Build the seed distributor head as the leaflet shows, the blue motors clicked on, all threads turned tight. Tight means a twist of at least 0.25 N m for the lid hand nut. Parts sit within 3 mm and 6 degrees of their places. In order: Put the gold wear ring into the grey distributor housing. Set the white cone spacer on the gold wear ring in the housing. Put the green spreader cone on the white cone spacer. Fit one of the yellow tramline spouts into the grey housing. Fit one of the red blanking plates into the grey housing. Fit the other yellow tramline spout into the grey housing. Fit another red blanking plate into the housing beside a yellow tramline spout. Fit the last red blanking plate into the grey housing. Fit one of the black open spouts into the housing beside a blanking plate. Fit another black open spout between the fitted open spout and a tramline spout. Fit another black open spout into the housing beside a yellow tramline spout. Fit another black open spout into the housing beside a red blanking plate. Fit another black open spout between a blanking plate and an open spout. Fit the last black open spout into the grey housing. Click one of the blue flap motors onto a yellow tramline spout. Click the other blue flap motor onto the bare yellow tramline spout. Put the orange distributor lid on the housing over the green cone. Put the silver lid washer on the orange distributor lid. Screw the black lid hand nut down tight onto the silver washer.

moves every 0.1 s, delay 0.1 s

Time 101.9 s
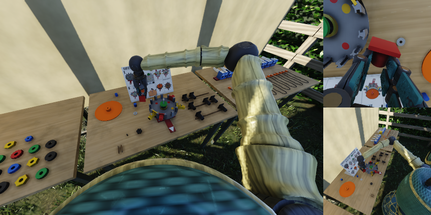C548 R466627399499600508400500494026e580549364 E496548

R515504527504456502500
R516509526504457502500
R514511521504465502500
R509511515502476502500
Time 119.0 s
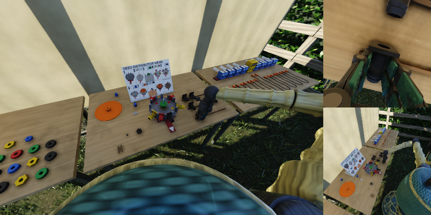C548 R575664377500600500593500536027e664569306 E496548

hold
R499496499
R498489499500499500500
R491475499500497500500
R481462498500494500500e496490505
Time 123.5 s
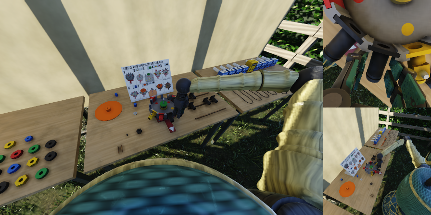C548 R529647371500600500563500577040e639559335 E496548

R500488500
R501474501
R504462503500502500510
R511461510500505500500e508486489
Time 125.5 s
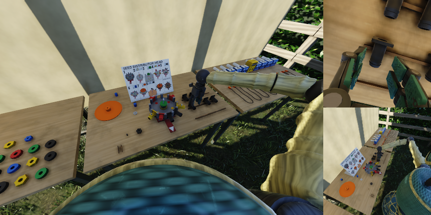C548 R565652402500600500593500536050e650563324 E496548

R498506501
R498512501
R499518501501500501500
R500521501
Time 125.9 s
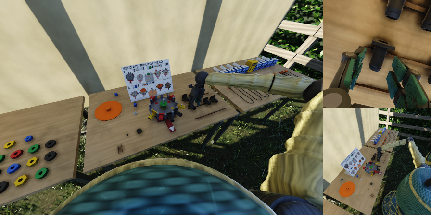C548 R564656402500600500593500536050e649564325 E496548

R501520500
R499515500
R500508500
hold
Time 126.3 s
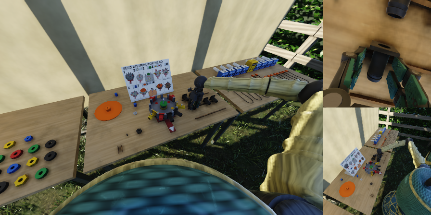C548 R565664402500600500593500536050e649567326 E496548

R500500499
R499500499500500500467
R499500500
hold
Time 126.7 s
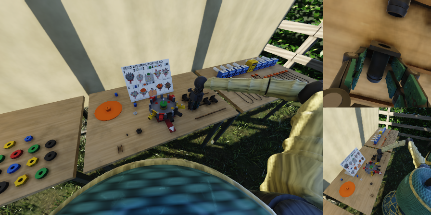C548 R565664402500600500593500536038e649567326 E496548

R500499500
hold
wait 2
R499495500
R499489499
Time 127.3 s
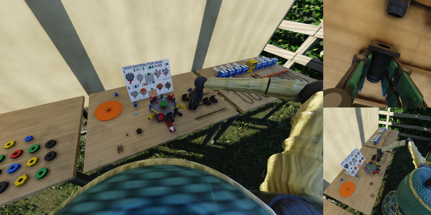C548 R565664402500600500593500536027e649567326 E496548

R497476499500501500500
R492463498500504500500e502489497
R480454495500509499500e497485502
R467451491499515499500
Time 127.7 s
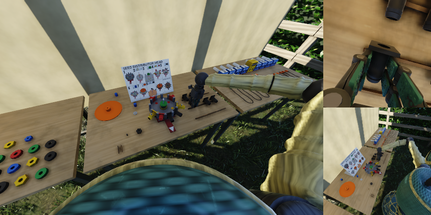C548 R563654402499600501594500533027e650564324 E496548

R453449488499522499500
R443448486500527500500
R438449484500529500500e468473524
R436452483499530500500
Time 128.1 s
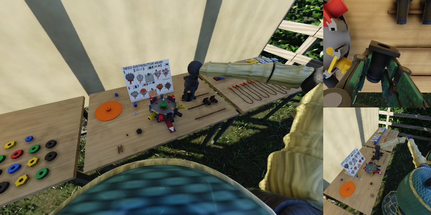C548 R545633398500600501600500503027e642554331 E496548

R436461484499531500500
R436472484500531500500
R435485484500531500500e454482526
R435496484500530501500e451488526
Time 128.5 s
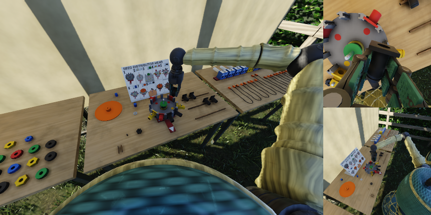C548 R517616391501600500591499458027e625541342 E496548

R436507485500530501500e449491525
R438516484500530500500e447495524
R442526485501528500500e447502523
R448534487501525501500
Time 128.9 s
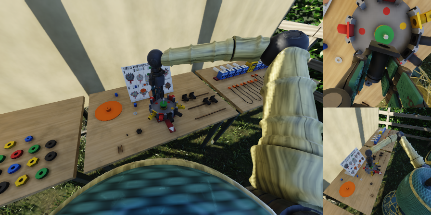C548 R489617384501600500563499422027e602537353 E496548

R462535490500519501500
R477531494500512501500
R489520497500506501500
R496510499
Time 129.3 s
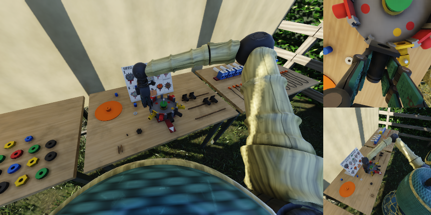C548 R472631380501600500538499407027e585540360 E496548

hold
hold
R501500500
hold
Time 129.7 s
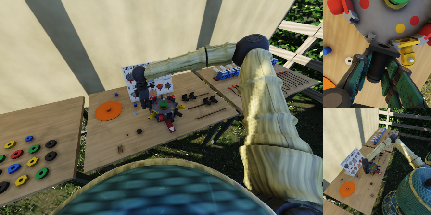C548 R470634380500600500536500407027e583542361 E496548

R501500500
hold
hold
R501500500
hold
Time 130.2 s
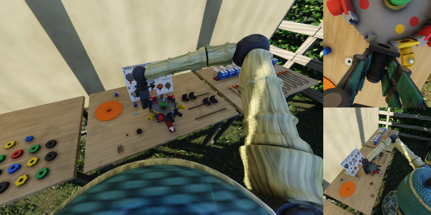C548 R471634380500600500536500407027e584542361 E496548

R500500500
hold
hold
R500501500501501500500
R500503500
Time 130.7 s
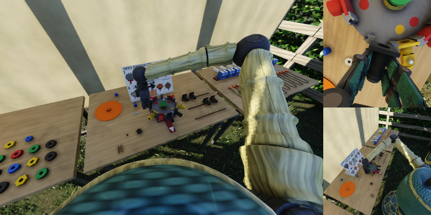C548 R471634380500600500536500407027e584542361 E496548

R500505499500500501500
R499506499
R500507500
R500508500
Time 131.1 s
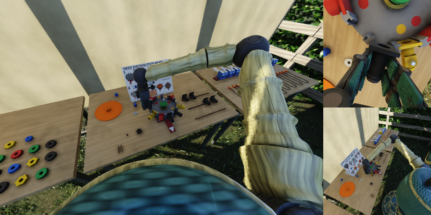C548 R471637380499600500536500407027e584543361 E496548

R500511500
R499514500
R499515500
R500514500
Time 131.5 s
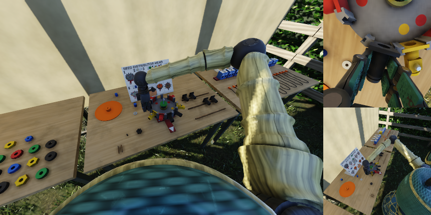C548 R471642380500600500536500407027e583545362 E496548

R500511500e499509502
R500508500
R499505500
R500503500
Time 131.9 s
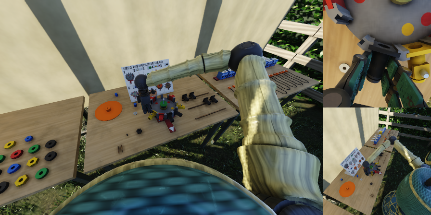C548 R471647380500600500536500407027e583548363 E496548

R500501500
hold
hold
R500500500500500500513
hold
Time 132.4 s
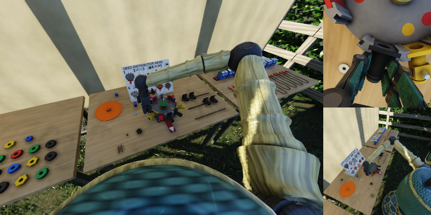C548 R471647380500600500536500407027e583549363 E496548

hold
hold
R500498499
R499494499
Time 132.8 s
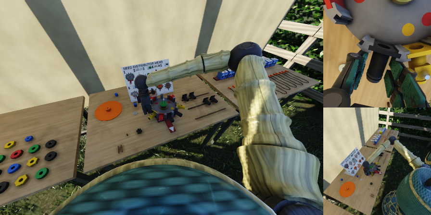C548 R471647380500600500536500407040e583549363 E496548

R501482501
R503467502500498500500
R511457506500495500500
R523452512500490499500e526482488
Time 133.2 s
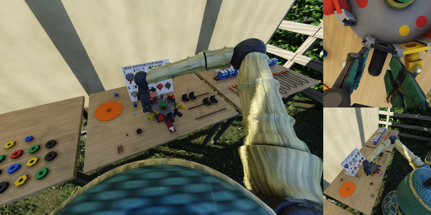C548 R472639380499600500537501407040e584544361 E496548

R535458519500485500510
R545473525500480500500
R552487528499476500500
R554496530499475499500
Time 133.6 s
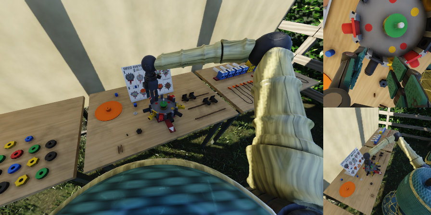C548 R486622388499600501556501417050e599539355 E496548

R556503531500475499500e539515485
R556510531500475500500e538519485
R556517531500475500500e535520485
R556522531500475499500e530519486
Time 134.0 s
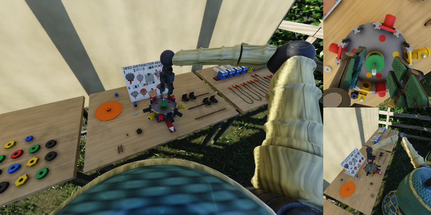C548 R510623401499600500583501444050e617545348 E496548

R555525530501475499500e527520487
R554526530501475500500e524520488
R555526530500475500500e520518489
R555527530500475499500e517517490
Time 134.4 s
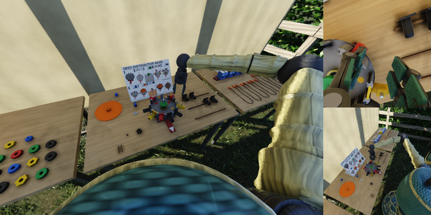C548 R535633414499600500598501479050e629554342 E496548

R554527531501476499500e515518491
R553527530501476500500
R548524526501478500500
R539520522501482500500
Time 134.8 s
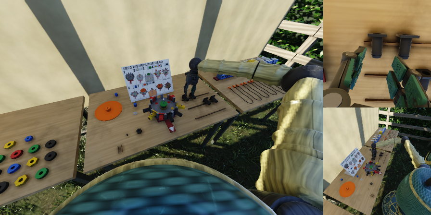C548 R560645427500600499599501515050e635561338 E496548

R525514515501488499500
R513508508501493499500
R504502504
hold
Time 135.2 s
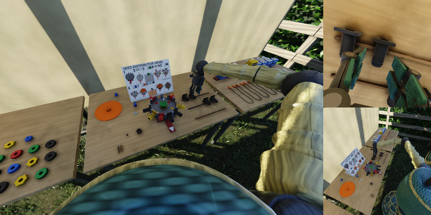C548 R572652434500600499594500535050e637565337 E496548

R499499500500500500500
hold
hold
R498500499
R498500500
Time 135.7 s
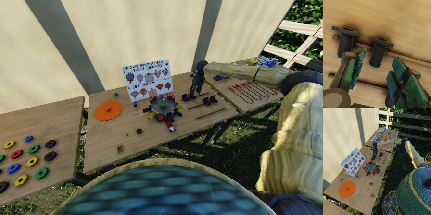C548 R573652434500600499594500535050e637565337 E496548

R499502501
R499506501
R499513501501499500500
R499518501
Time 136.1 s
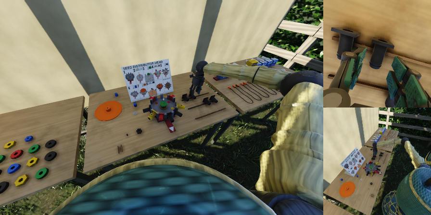C548 R572653434500600499594500535050e636566338 E496548

R500521500
R501520500
R500514500
R499508499
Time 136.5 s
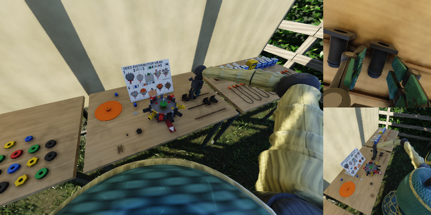C548 R573662435500600500593500536050e636569339 E496548

R499503499
hold
R500499500500500500467
hold
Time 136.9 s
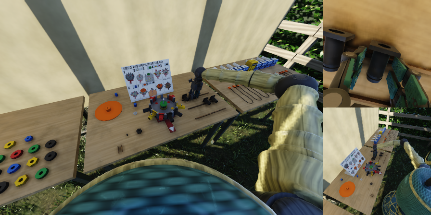C548 R573664435500600500593500536050e635570339 E496548

hold
hold
hold
hold
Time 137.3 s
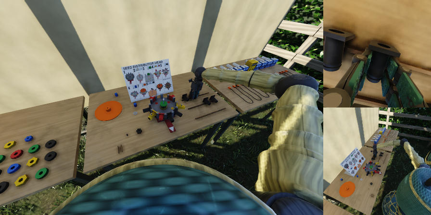C548 R573664435500600500593500536027e635570339 E496548

hold
hold
R498499500
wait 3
R499495499
R499489499
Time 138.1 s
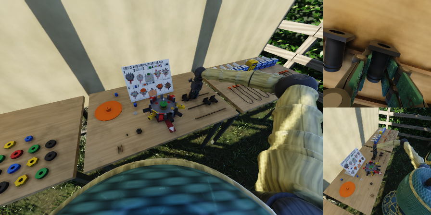C548 R572664435500600500593500536027e635570339 E496548

R498475498500498500500e505493495
R494462495500494500500
R486452488500484500500
R476448481500472500500
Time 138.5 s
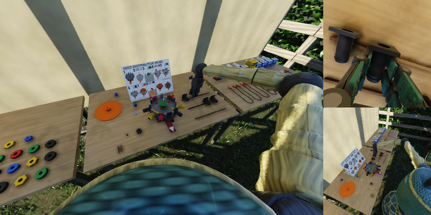C548 R571654433500600500592500540027e637566337 E496548

R466449473499460500500
R458454466499452500500e500484498
R454467463499447500500
R454481462499446500500
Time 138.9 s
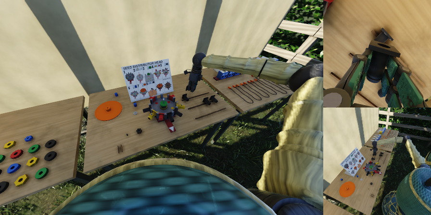C548 R558633423500600501557499582027e638557335 E496548

R456493464499449500500
R461502469499455500500
R471510477499466500500e492507508
R481515485499478500500
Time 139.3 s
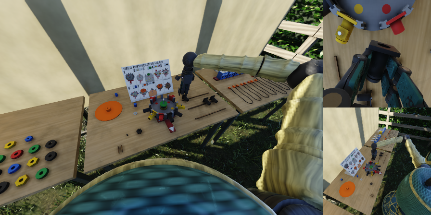C548 R539629408500600501485499599027e635555338 E496548

R491514492499489501500
R496509498
R498503499500499500500
hold
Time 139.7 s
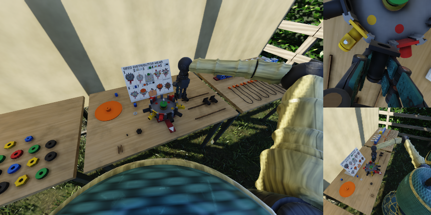C548 R534634404500600500465500594027e633558339 E496548

hold
R500500500
hold
R500500500
R501500500
hold
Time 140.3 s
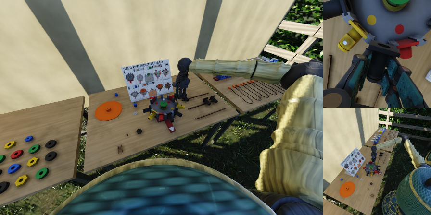C548 R534634404500600500464500593027e633558340 E496548

R500500500
hold
hold
R499501499
R500503499
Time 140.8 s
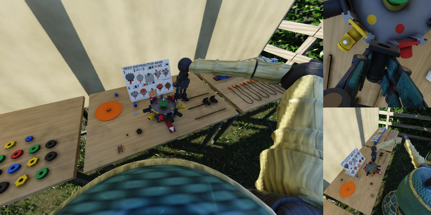C548 R534634404500600500464500593027e633558339 E496548

R500505499
R500506499
R499507499
R499508500
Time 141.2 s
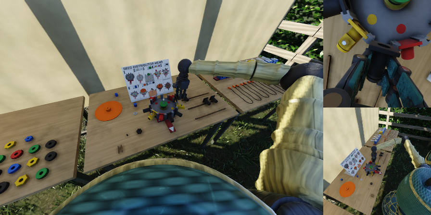C548 R534636404500600500464500593027e633559340 E496548

R499511500
R500514500
R500515500
R499514500
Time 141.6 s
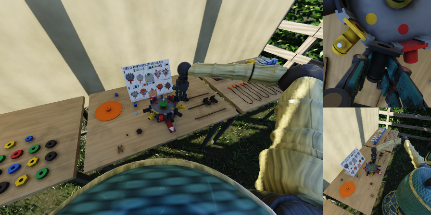C548 R534641404500600499464501593027e633561340 E496548

R499511500
R499508499
R500505499
hold
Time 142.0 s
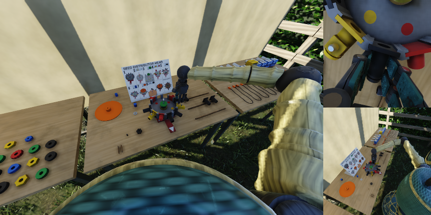C548 R534647404500600500464500593027e632563341 E496548

hold
R499500500
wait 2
R500500500500501500513
hold
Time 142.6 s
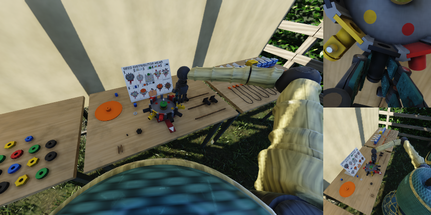C548 R534647404500600500464500593027e632563341 E496548

R500500500500500500500
hold
R500499500
R502494500500502500500
R507488501500506500510
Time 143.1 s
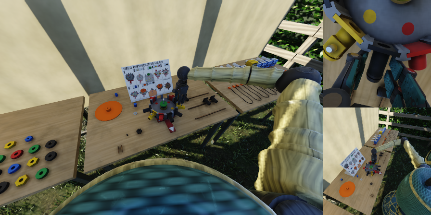C548 R534647404500600500465500594040e632563341 E496548

R521476503500514500500e515494487
R536466506500524500500
R551469510500535500500
R561481512500543500500
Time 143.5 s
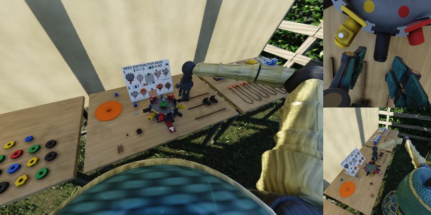C548 R543638405500600500486500599050e639560335 E496548

R567497512500547499500e530504470
R569510512500548499500
R568525512500547499500
R566534512500545499500
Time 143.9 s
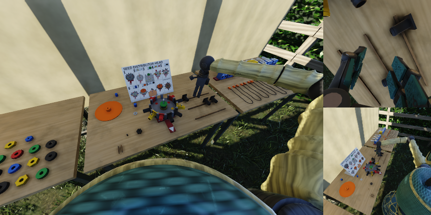C548 R572635410500600500552500585050e651560322 E496548

R555536510500538499500
R542532507501529499500
R526521504501518499500
R512510502500509500500e502507498
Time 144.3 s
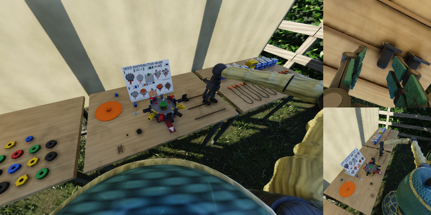C548 R596650414500600500590500543050e657566315 E496548

R502503501e501506499
Re500502500
R499499500501500499500
hold
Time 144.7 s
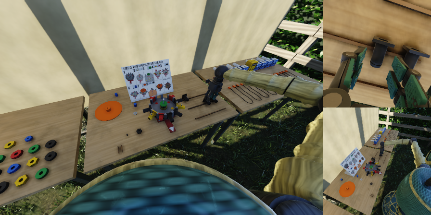C548 R600653415500600499594501535050e658567314 E496548

R498500500
R498500500
hold
R499499499
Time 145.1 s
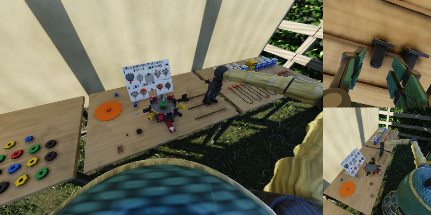C548 R600653415500600500594500535050e658567314 E496548

hold
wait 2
R499502500
R500505501
R501512501
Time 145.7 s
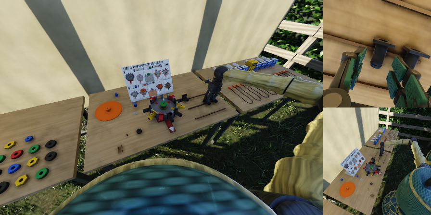C548 R599653415500600500594500535050e658567314 E496548

R501518501
R500521501
R499519501
R499514500
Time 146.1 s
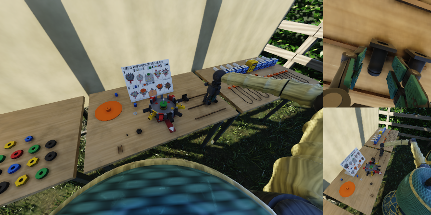C548 R600661416500600500594500535050e657569315 E496548

R499508499
hold
hold
R500499500500500500467
